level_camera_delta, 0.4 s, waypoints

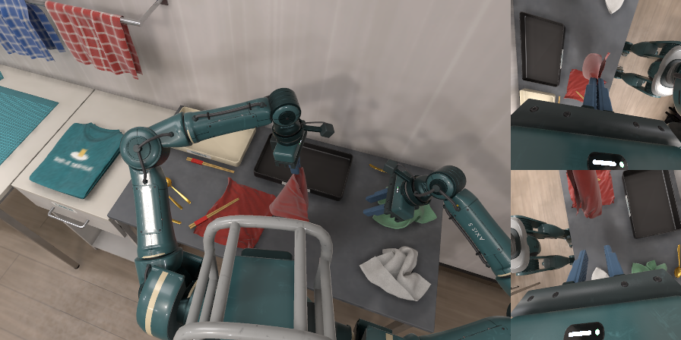R 279 792 412, -51 84 19, 34 0 94, 31. L 83 711 480, 18 98 -6, -33 0 -94, 2. Base. Camera 1122, -2 83 56, 100 3 0

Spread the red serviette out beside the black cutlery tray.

R494538502508500522500 L499498501501500501498
